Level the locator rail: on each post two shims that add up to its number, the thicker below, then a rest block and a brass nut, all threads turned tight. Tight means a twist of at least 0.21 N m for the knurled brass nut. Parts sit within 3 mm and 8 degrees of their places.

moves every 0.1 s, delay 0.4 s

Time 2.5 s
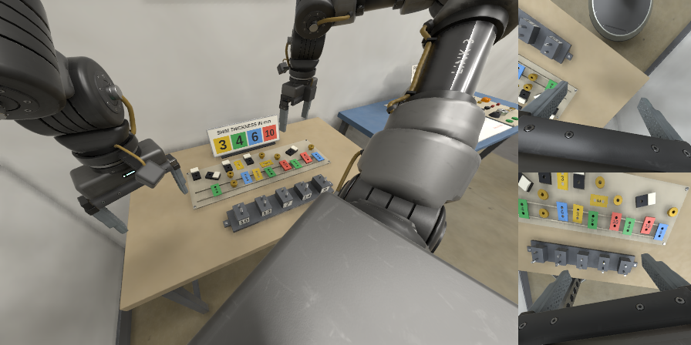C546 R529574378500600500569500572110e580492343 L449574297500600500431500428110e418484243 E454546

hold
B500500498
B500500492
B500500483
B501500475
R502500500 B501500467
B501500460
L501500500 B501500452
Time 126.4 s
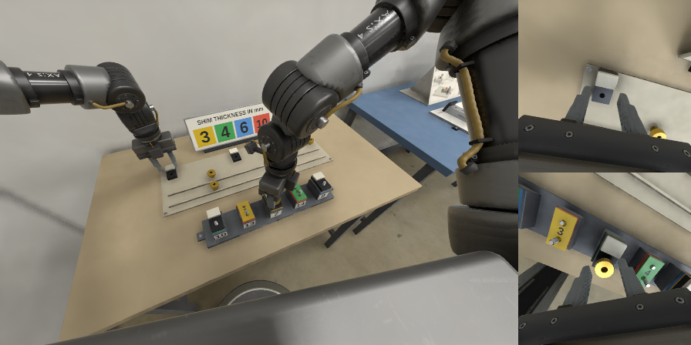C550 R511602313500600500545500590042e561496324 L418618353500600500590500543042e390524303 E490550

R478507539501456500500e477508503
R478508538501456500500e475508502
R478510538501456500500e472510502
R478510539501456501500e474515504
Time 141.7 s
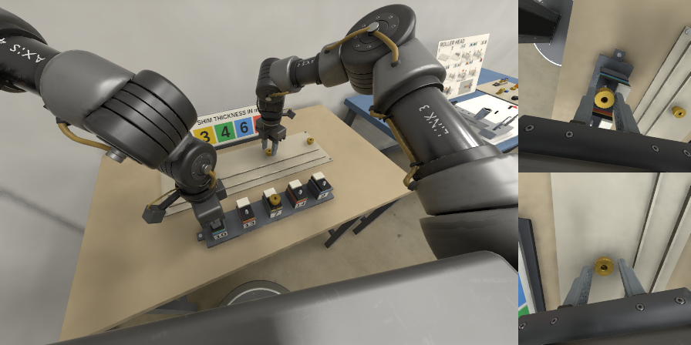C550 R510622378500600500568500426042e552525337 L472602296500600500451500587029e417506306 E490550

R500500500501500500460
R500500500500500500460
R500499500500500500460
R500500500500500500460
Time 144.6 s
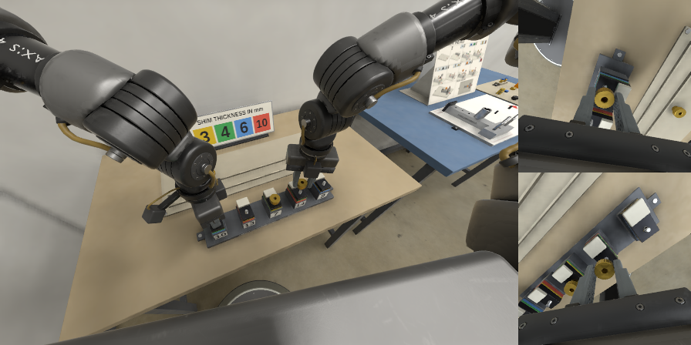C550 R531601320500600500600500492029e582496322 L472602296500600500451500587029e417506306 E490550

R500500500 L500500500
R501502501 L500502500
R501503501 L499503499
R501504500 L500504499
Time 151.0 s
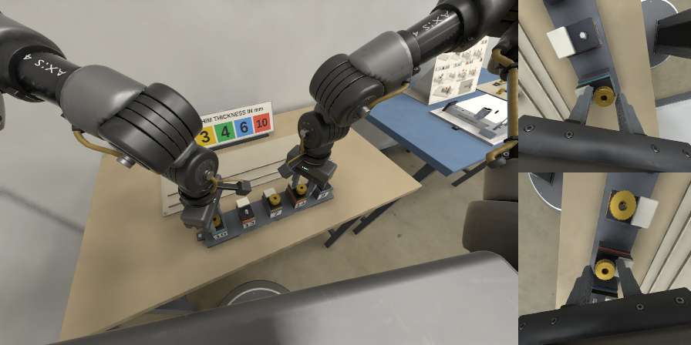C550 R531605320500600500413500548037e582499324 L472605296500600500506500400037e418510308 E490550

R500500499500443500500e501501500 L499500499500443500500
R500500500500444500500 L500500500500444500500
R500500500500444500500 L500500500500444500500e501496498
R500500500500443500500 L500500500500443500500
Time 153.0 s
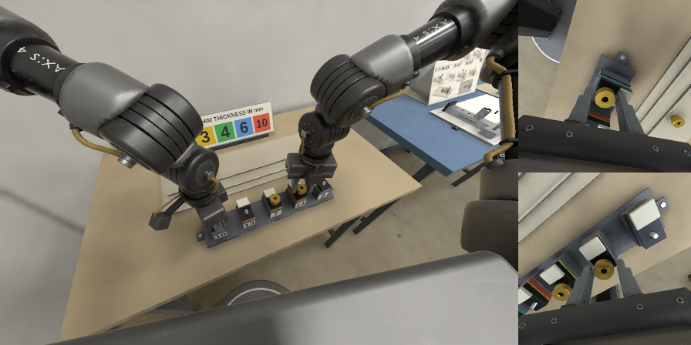C550 R531606320500600500600500504037e584503326 L472606296500600500443500582037e419507306 E490550

hold
R501500500500502499500 L500500499500502500500
R501500500500519499500 L500500499500519500500
R501500500500541500500e498497498 L500500499500541500500e500500500
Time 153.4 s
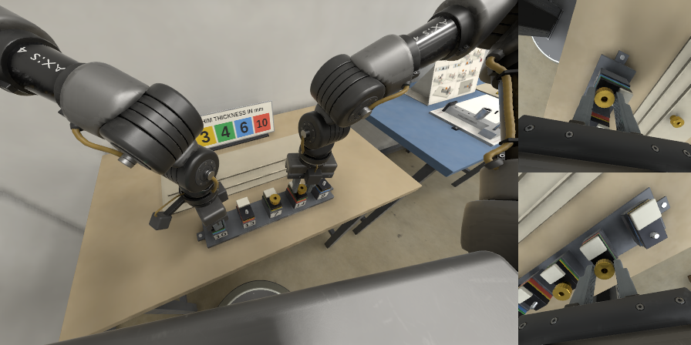C550 R531606320499600500600501504029e584503326 L472606296500600500443500582029e419507307 E490550

R501500500500554500500 L500500499500554500500
R501500500500557500500 L500500499500557500500
R501500500500557500500e498497499 L500500499500557500500e499501500
R501500500500558500500 L500500499500558500500
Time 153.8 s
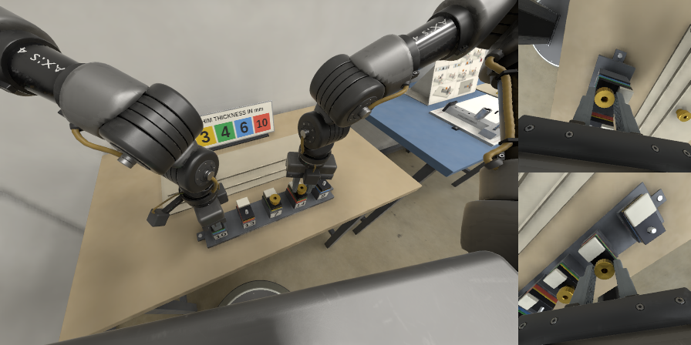C550 R531606320499600500597500476029e584503326 L472606296500600500468500595029e419507306 E490550

R501500500500557500500 L500500499500557500500
R501500500500558499500e498497499 L500500499500557500500
R501500500500557500500 L500500499500557500500
R501500500500557500500e499497498 L500500498500557500500e500500500
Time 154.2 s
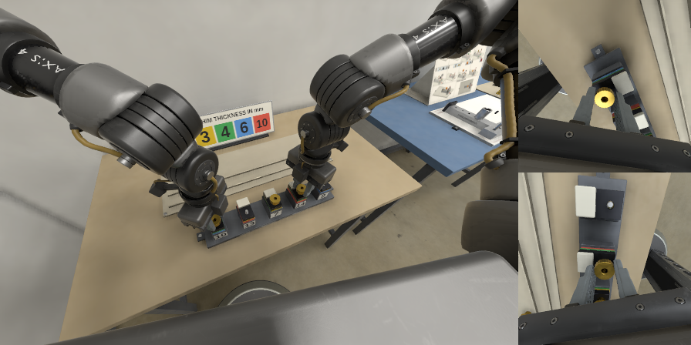C550 R531606320499600500547500412029e583502326 L472606296500600500549500587029e419508307 E490550

R501500499500557500500 L500500498500557500500
R501500499500558499500 L500500498500557500500
R501500499499557500500e498498499 L500500498500557500500
R501500499500557500500 L499500498500557500500
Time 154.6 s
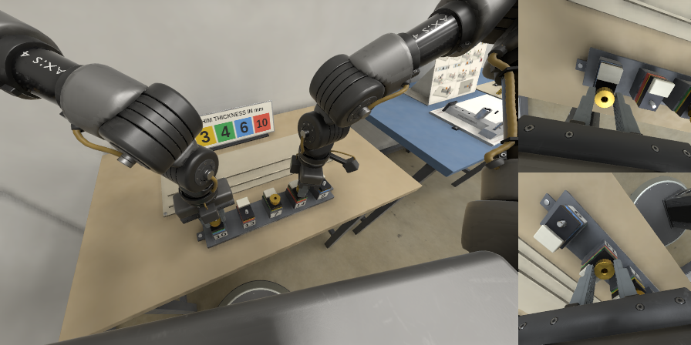C551 R531606320499600500467500406029e583501325 L472606296500600500597500522029e418508307 E490550

R501500499500557500500 L499500498500558501500e500500500
R501500499500557500500 L499500498500557501500
R501500499500557500500e497497498 L499500499500557501500
R501500499500557500500 L499500499500557501500
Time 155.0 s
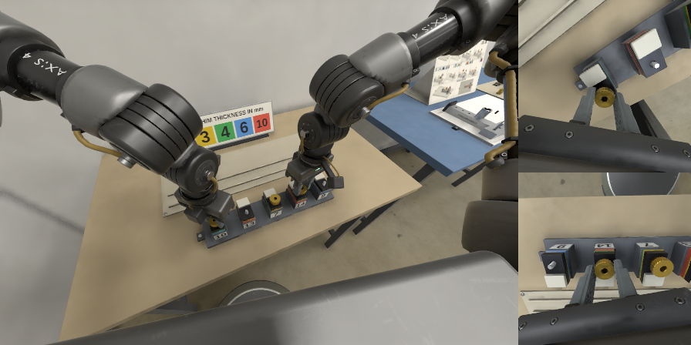C551 R531606320500600500407500462029e582500325 L472606296500600500582500443029e418510308 E490550

R501500499500557500500 L499500499500557500500e500501500
R500500499499557500500 L499500499500558500500
R500500499499556500500e499498499 L499500499500557501500
R500500499500557500500 L499500499500557501500
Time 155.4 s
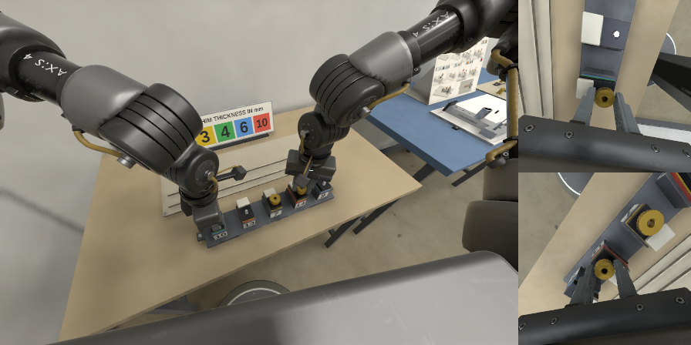C550 R531606320500600500410500543029e581499325 L472606296500600500513500401029e418510308 E490550

R500500499500557500500 L499500499500556500500
R500500499500557500500e499498499 L499500499500556500500e499501500
R500500499500557500500 L499500499500557500500
R500500500500555500500e499498499 L499500499500556500500
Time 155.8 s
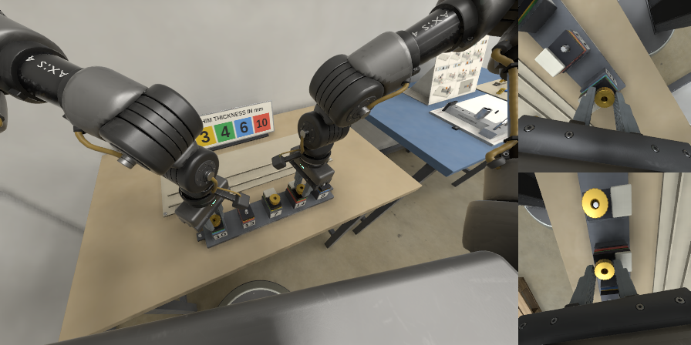C550 R531606320500600500472500596029e581499324 L472606296500600500435500424029e418511309 E490550

R500500500500538500500 L499500500500539501500
R500500500500516500500
L500500500500503500500
hold
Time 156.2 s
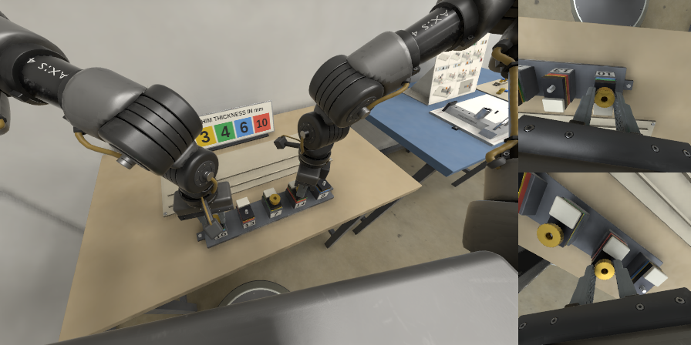C550 R531606320500600500551500586029e580498324 L472606296500600500400500497029e417512309 E490550

hold
R500500500500500500510 L500500500500500500510
R500500500500500500508 L500500500500500500508
hold
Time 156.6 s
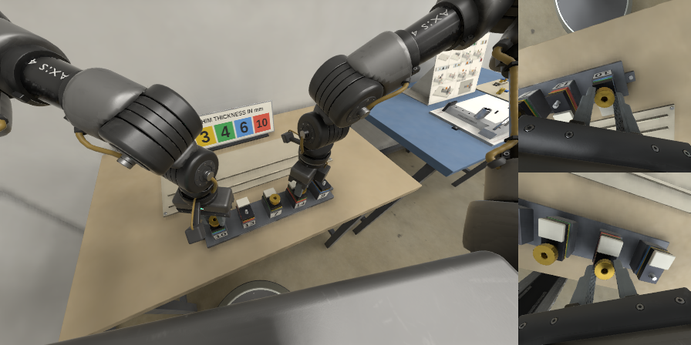C550 R531606320500600500563500578029e580498324 L472606296500600500401500511029e417512309 E490550

hold
R500500500500498500500 L500500499500498500500
R500500500500481500500 L500500499500481500500
R500500500500459500500e500500500 L500500500500459500500e501496499
R500500500500447500500 L500500500500447500500
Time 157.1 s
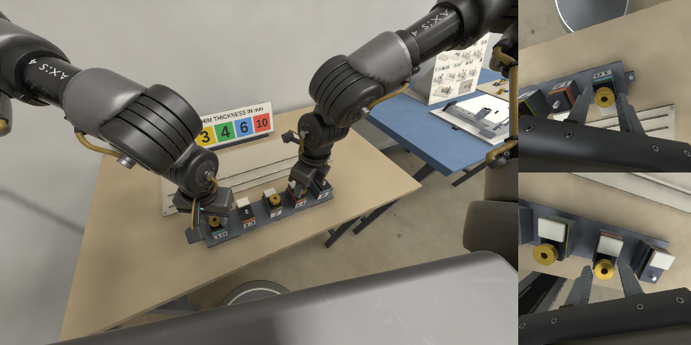C550 R531606320500600500563500578037e580498324 L472606296500600500401500511037e417512309 E490550

R500499500500444500500 L500500500500444500500
R500500499500443500500e501501500 L500500500500443500500
R500500500500443500500 L500500500500443500500
R500500500500443500500 L499500500500443500500e500496498
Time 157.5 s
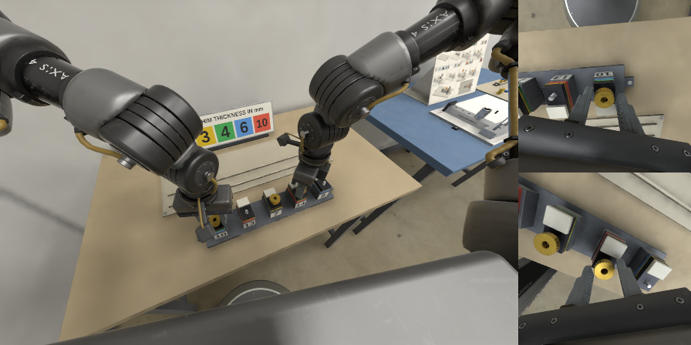C550 R531606320500600500538500593037e581498324 L472606296500600500402500482037e417512309 E490550

R500500500500443500500 L499499500500443500500
R500500499500443500500e499500501 L500499500500443500500
R500500500500443500500 L501500500500443499500
R500500500501444500500 L500500500500443499500
